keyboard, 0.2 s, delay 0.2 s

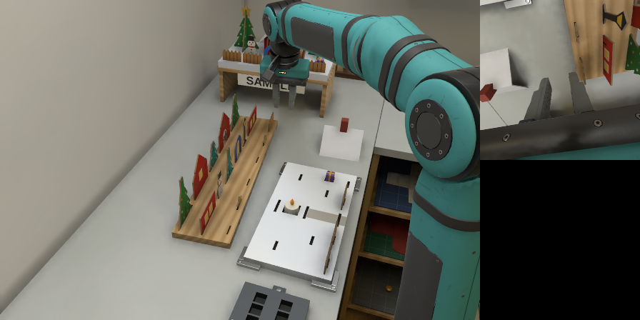R 103 554 974, 4 99 14, -96 0 28, 26. Camera 1497, -1 60 80, 100 1 0

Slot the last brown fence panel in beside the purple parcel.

> a4 f20 w7
